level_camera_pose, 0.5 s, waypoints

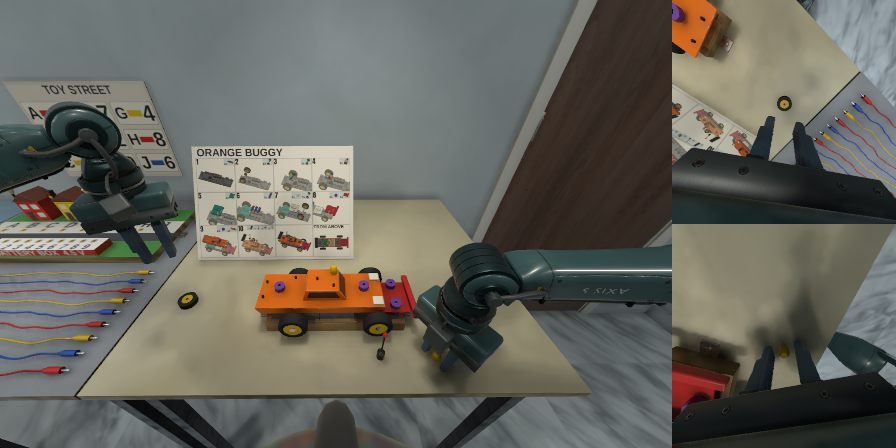R 180 419 195, 0 100 0, 54 1 -84, 28. L -320 274 302, 0 100 0, -90 0 -44, 27. Base. Head 0 35. Camera 433, 0 57 82, 100 0 0
R545605299500600500554501416028 L420568325500600500410500456027 B500500500 E500500

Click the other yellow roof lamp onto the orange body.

R545604299500600501554501416007 E501500
